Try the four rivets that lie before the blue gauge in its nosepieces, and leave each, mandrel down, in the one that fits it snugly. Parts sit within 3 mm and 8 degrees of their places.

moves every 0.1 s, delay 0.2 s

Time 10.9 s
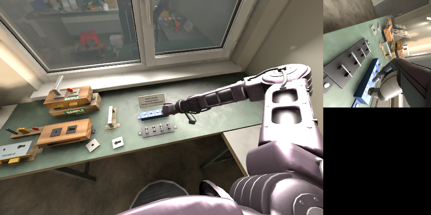C552 R512639346491587549402500482008t513524605i513553606m505537563r491534556l482532550e584556311 E486552

hold
hold
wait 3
R498499499
hold
hold
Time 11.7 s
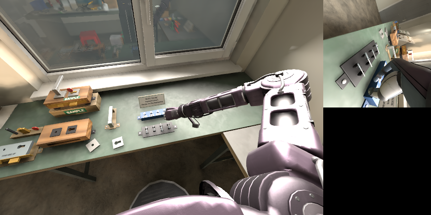C552 R513641345490587549402500480008t513524605i513553606m505537563r491534556l482532550e585557311 E486552

hold
R500504500
R501510500
R502513499
R502513499
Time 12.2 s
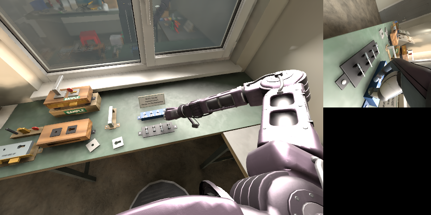C552 R514643345490587549402500480008t513524605i513553606m505537563r491534556l482532550e584558311 E486552

R501511497
R501509494
R501504492
R501501490
hold
